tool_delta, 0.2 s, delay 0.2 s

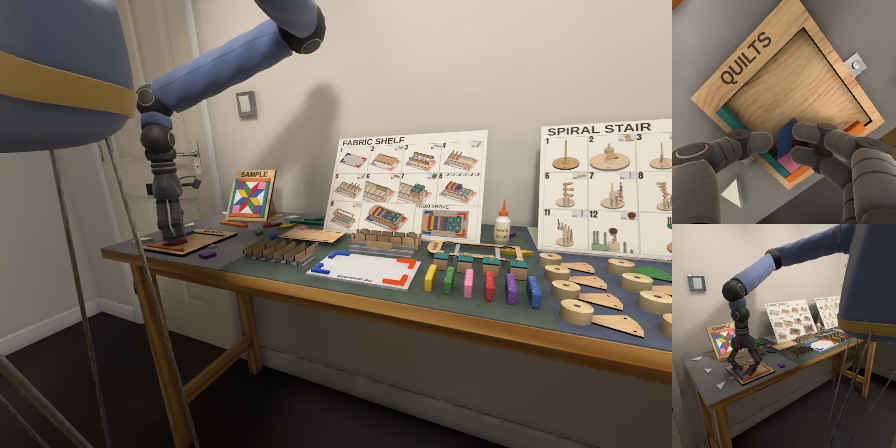R -462 230 814, 0 100 0, 33 0 -94, 21, tips 0 -24 159, 15 19 160, -15 19 160. Camera 254, -1 26 97, 100 5 0

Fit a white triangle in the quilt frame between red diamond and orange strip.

R531421457499500509509t500497500i500507500m500507500
